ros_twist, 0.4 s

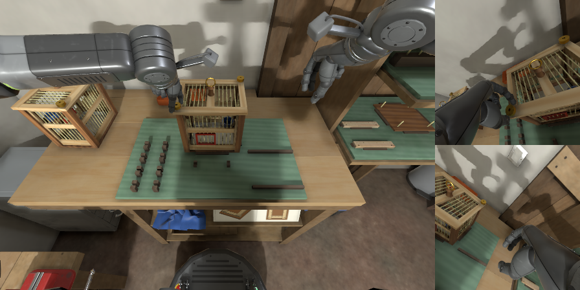R 460 -231 1128, 0 0 -100, 100 0 0, 30, tips 15 24 125, 24 69 125, 6 69 125, -10 40 66, -21 39 60. L 499 120 1059, 4 0 -100, -96 -26 -4, 5, tips -1 -32 124, 31 -59 125, 7 -45 70, -10 -41 62, -21 -41 56. Base. Head 0 50. Camera 82 -1 1396, 62 0 -79, 0 -100 0

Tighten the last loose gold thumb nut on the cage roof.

right_twist: {linear: {x: 0.000, y: 0.000, z: 0.000}, angular: {x: 0.00, y: 0.00, z: 0.00}}
right_gripper: {position: 0.030}
right_thumb: {thumb_x: 0.000, thumb_y: 0.000, thumb_z: 0.000}
right_index: {index_x: 0.000, index_y: 0.000, index_z: 0.000}
right_middle: {middle_x: 0.000, middle_y: 0.000, middle_z: 0.000}
right_ring: {ring_x: 0.000, ring_y: 0.000, ring_z: 0.000}
right_little: {little_x: 0.000, little_y: 0.000, little_z: 0.000}
left_twist: {linear: {x: 0.000, y: 0.000, z: 0.000}, angular: {x: 0.00, y: 0.00, z: 0.00}}
left_gripper: {position: 0.016}
left_thumb: {thumb_x: 0.040, thumb_y: 0.015, thumb_z: 0.000}
left_index: {index_x: -0.040, index_y: -0.019, index_z: 0.000}
left_middle: {middle_x: 0.000, middle_y: 0.000, middle_z: 0.000}
left_ring: {ring_x: 0.000, ring_y: 0.000, ring_z: 0.000}
left_little: {little_x: 0.000, little_y: 0.000, little_z: 0.000}
cmd_vel: {linear: {x: 0.000, y: 0.000}, angular: {z: 0.000}}
head: {pan: 0.00, tilt: 0.00}
